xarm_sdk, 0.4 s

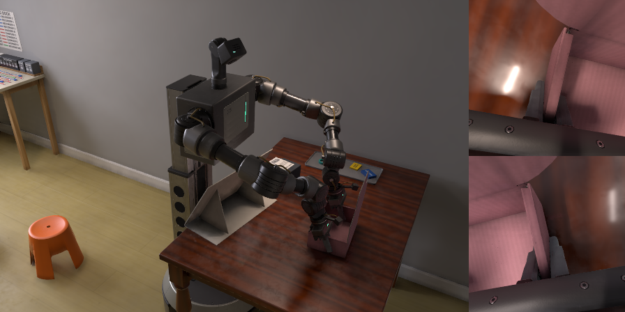R 622 -114 28, 41 3 -91, 6 -100 0, 10. L 608 116 22, 38 3 -92, 8 -100 0, 10. Base. Camera 921 -1431 1184, -42 76 -50, 87 49 1
right.set_servo_cartesian([622.3, -114.0, 27.8, -179.8, -24.2, 3.2])
right.set_gripper_position(76)
left.set_servo_cartesian([608.1, 115.8, 22.3, 179.9, -22.4, 4.8])
left.set_gripper_position(76)
base.move(0.0, 0.0, 0.0)

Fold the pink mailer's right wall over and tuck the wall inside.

right.set_servo_cartesian([623.7, -114.7, 7.8, -179.9, -23.9, 3.1])
right.set_gripper_position(67)
left.set_servo_cartesian([609.1, 116.4, 13.9, 180.0, -23.9, 4.5])
left.set_gripper_position(72)
